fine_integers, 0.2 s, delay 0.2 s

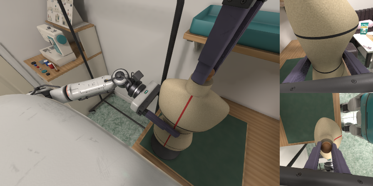R 349 32 452, 0 1 -100, -95 31 0, 29. L 351 23 244, -3 -97 -25, -100 3 0, 82. Base. Camera 135 43 587, 55 36 -75, 55 -83 0
34878,3211,45157,-18479,25370,90,2887,35075,2331,24374,13702,-14139,10579,8225,0,0,0

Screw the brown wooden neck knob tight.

34883,3212,45091,-9326,29968,83,1779,35090,2343,24397,13712,-14125,10561,7128,1,1,0
